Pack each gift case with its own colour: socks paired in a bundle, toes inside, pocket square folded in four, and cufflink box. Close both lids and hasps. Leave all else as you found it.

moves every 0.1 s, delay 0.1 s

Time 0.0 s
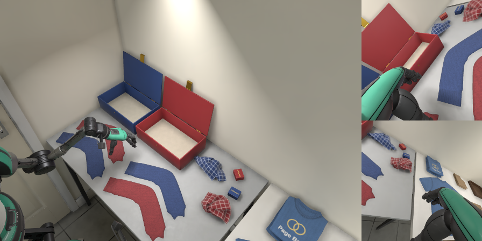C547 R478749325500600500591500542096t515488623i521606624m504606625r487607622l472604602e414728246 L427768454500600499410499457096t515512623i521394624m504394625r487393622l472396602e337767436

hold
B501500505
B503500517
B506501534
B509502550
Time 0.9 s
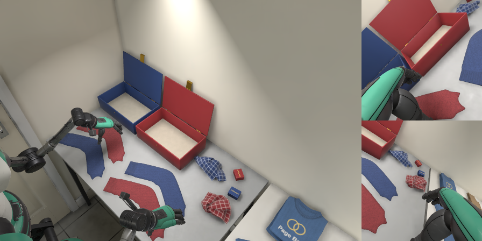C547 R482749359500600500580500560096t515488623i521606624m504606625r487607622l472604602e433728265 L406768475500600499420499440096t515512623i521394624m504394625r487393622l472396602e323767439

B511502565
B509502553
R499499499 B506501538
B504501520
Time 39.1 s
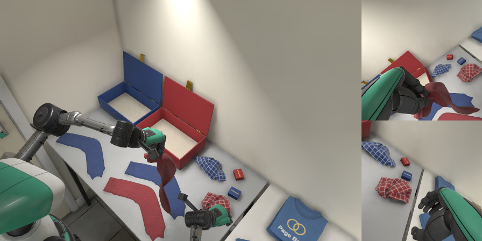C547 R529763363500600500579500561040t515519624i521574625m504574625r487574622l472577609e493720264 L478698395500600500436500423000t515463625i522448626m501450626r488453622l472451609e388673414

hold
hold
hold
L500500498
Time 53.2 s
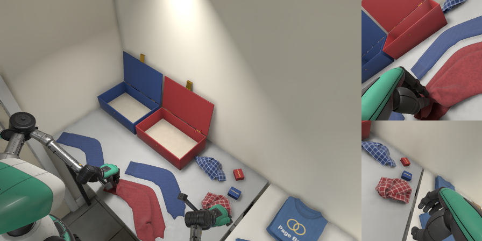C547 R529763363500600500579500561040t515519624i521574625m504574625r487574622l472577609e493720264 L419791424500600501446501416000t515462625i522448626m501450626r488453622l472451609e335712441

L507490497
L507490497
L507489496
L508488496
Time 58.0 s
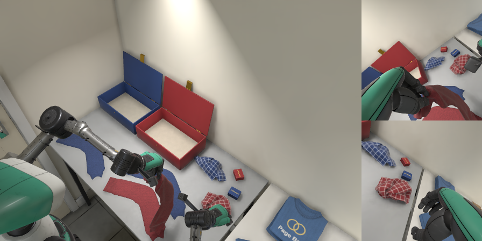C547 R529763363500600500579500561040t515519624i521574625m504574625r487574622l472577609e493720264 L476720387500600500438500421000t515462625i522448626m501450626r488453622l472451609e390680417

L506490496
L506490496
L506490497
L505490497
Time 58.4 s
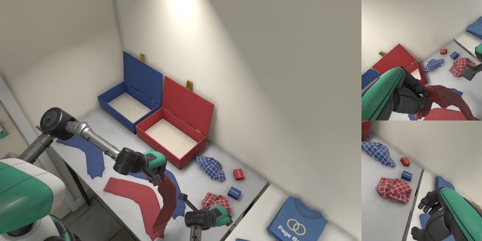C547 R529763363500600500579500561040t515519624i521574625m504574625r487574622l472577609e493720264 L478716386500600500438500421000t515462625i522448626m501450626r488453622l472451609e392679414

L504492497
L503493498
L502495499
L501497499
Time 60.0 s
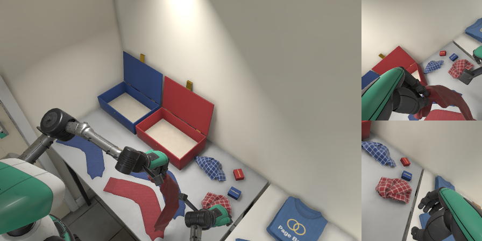C547 R529763363500600500579500561040t515519624i521574625m504574625r487574622l472577609e493720264 L480714385500600500437500422000t515462625i522448626m501450626r488453622l472451609e393678412

L497509501
L497509502
L497509503
L497509503
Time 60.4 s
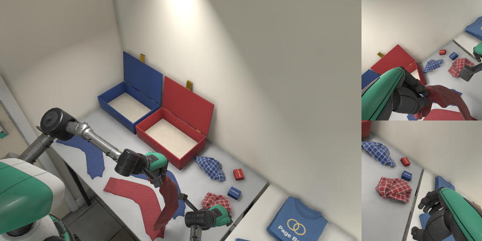C547 R529763363500600500579500561040t515519624i521574625m504574625r487574622l472577609e493720264 L479718385500600500437500422000t515462625i522448626m501450626r488453622l472451609e392679414

L496509504
L495509504
L494509506
L493510506
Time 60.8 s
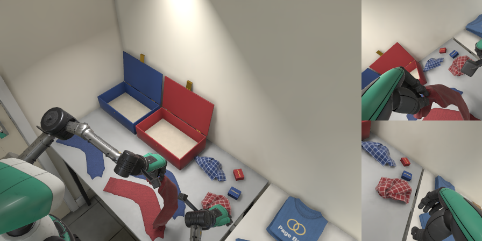C547 R529763363500600500579500561040t515519624i521574625m504574625r487574622l472577609e493720264 L477722387500600500437500422000t515462625i522448626m501450626r488453622l472451609e391681416

L492510506500499501500
L492511507
L492511507500499500500
L492512507
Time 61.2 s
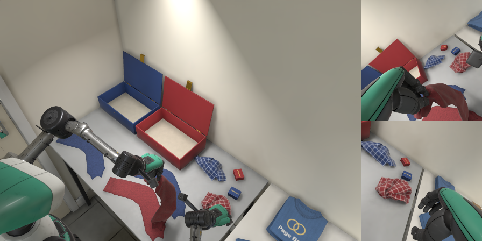C547 R529763363500600500579500561040t515519624i521574625m504574625r487574622l472577609e493720264 L474726390500600500438500421000t515462625i522448626m501450626r488453622l472451609e389682419

L492511507500499500500
L492512507
L492513507
L492513508500499500500
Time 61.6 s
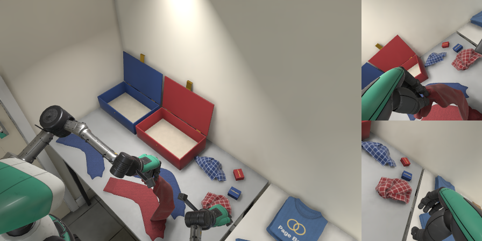C547 R529763363500600500579500561040t515519624i521574625m504574625r487574622l472577609e493720264 L471731392500600500439500421000t515462625i522448626m501450626r488453622l472451609e386685422

L492513509e492503507
L492513508e492501506
L492513508
L491514508500499500500
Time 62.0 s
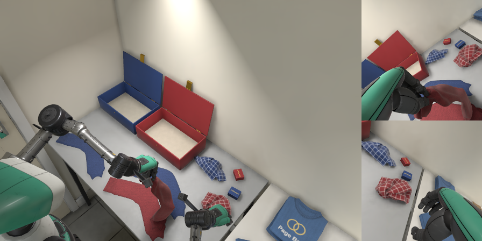C547 R529763363500600500579500561040t515519624i521574625m504574625r487574622l472577609e493720264 L468737396500600500440500420000t515462625i522448626m501450626r488453622l472451609e383686425

L491514509
L491514509
L491514509500499500500
L491514509
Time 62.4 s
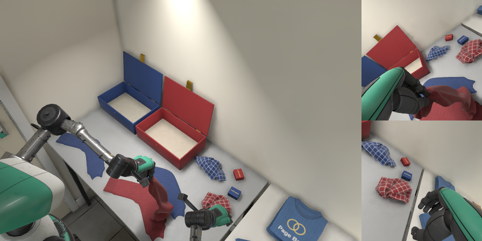C547 R529763363500600500579500561040t515519624i521574625m504574625r487574622l472577609e493719264 L465743399500600500440500420000t515462625i522448626m501450626r488453622l472451609e380689429

L490513510
L490513511500499500500
L490513511
L489513510
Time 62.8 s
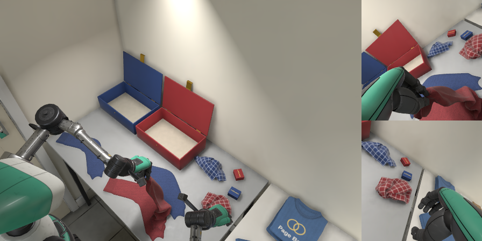C547 R529763363500600500579500561040t515519624i521574625m504574625r487574622l472577609e493719264 L461748404500600500442500419000t515462625i522448626m501450626r488453622l472451609e376691432

L489512511500499501500
L489512512
L489512512500499500500
L488512511e486503506
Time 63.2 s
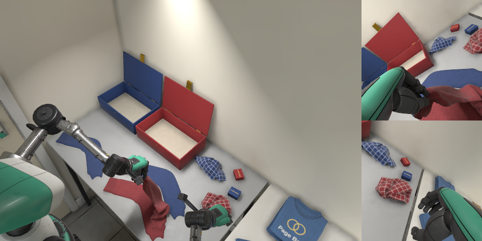C547 R529763363500600500579500561040t515519624i521574625m504574625r487574622l472577609e493719264 L457753408500600500443500418000t515462625i522448626m501450626r488453622l472451609e372694434

L488512511500499500500e487501505
L489511511500499500500
L489512512
L489512511
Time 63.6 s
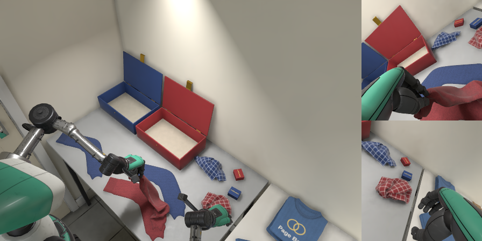C547 R529763363500600500579500561040t515519624i521574625m504574625r487574622l472577609e493720264 L452758413500600500444500417000t515462625i522448626m501450626r488453622l472451609e366696437

L488513511500499500500
L489513509
L489512508
L489513508
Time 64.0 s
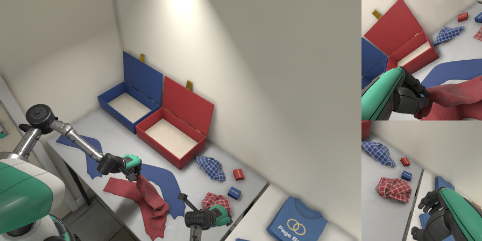C547 R529763363500600500579500561040t515519624i521574625m504574625r487574622l472577609e493720264 L448764417500600500444500417000t515462625i522448626m501450626r488453622l472451609e361698439

L488513508500499500500
L488513507
L488512506
L487513504
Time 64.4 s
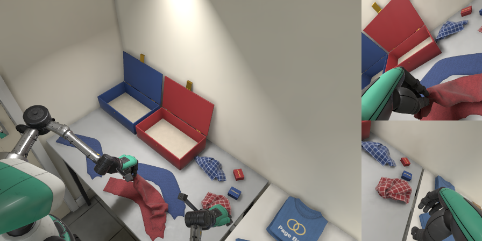C547 R529763363500600500579500561040t515519624i521574625m504574625r487574622l472577609e493720264 L443769420500600500445500417000t515462625i522448626m501450626r488453622l472451609e356701440

L487513504e488503502
L487513504
L488512504500499500500
L488512503
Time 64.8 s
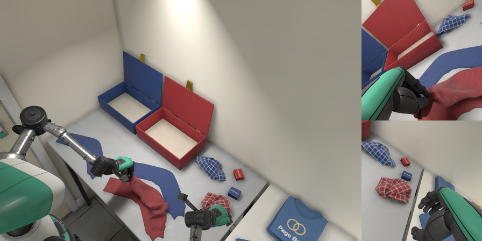C547 R529763363500600500579500561040t515519624i521574625m504574625r487574622l472577609e493720264 L438774422500600500445500416000t515462625i522448626m501450626r488453622l472451609e351703441

L488512503
L488512503
L488512502
L489511502
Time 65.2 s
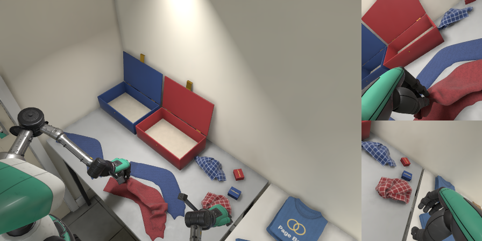C547 R529763363500600500579500561040t515519624i521574625m504574625r487574622l472577609e493720264 L433779423500600500446500416000t515462625i522448626m501450626r488453622l472451609e347706441

L490510502
L491510502
L491510501
L491510501e494501500
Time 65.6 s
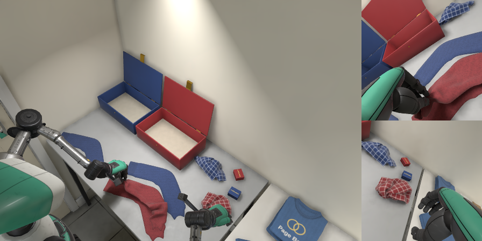C547 R529763363500600500579500561040t515519624i521574625m504574625r487574622l472577609e493720264 L429784424500600500446500416000t515462625i522448626m501450626r488453622l472451609e344708442

L491509500
L491509500
L491508500
L492508500
